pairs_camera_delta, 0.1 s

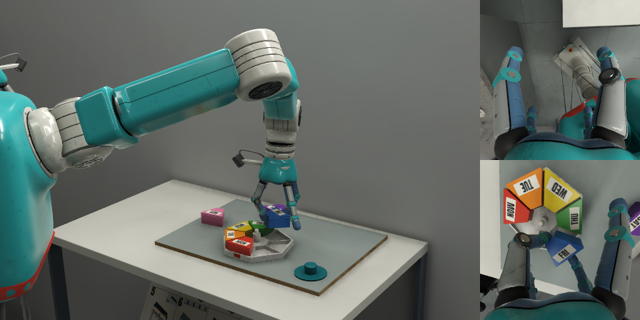R 74 114 1416, -6 96 26, 88 -7 47, 38, tips 0 -26 123, 86 0 116, 0 25 123, -84 0 118. L -520 -81 1400, 2 95 31, 99 -5 9, 126, tips 0 73 123, 73 0 123, 0 -73 123, -73 0 123. Base. Camera 621, -3 -95 -31

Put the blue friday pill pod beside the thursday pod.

R: position x=+0 y=+10 z=+3 rotation rx=+0.8 ry=+0.8 rz=-0.9 grip=-14 thumb thumb_x=+0 thumb_y=+7 thumb_z=-2 index index_x=-5 index_y=+0 index_z=+2 middle middle_x=+0 middle_y=-11 middle_z=-4 ring ring_x=-2 ring_y=+0 ring_z=-1 | base forward=+0 left=+0 turn_left=+0.0
